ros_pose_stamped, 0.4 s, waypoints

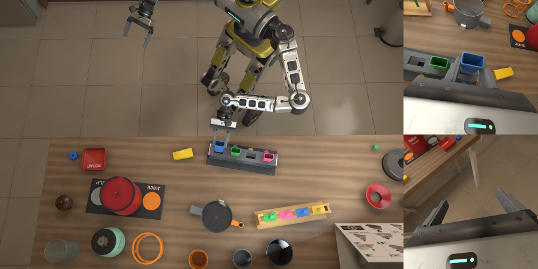R 453 -326 991, 77 16 -62, 21 -98 0, 110. L 530 329 946, 62 43 -66, 58 -82 1, 43. Base. Camera 879 595 2288, -23 -25 -94, -71 70 -1
right_pose: {position: {x: 0.4530, y: -0.3257, z: 0.9913}, orientation: {x: -0.894, y: -0.095, z: -0.436, w: 0.045}}
right_gripper: {position: 0.1100}
left_pose: {position: {x: 0.5302, y: 0.3291, z: 0.9456}, orientation: {x: -0.868, y: -0.280, z: -0.393, w: 0.119}}
left_gripper: {position: 0.0432}
base: {forward: 0.0000, left: 0.0000, turn_left: 0.000}

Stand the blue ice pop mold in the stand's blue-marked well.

right_pose: {position: {x: 0.4529, y: -0.3260, z: 0.9913}, orientation: {x: -0.894, y: -0.095, z: -0.436, w: 0.045}}
left_pose: {position: {x: 0.5304, y: 0.3292, z: 0.9047}, orientation: {x: -0.868, y: -0.280, z: -0.393, w: 0.119}}
left_gripper: {position: 0.0374}
base: {forward: 0.0001, left: 0.0000, turn_left: 0.000}
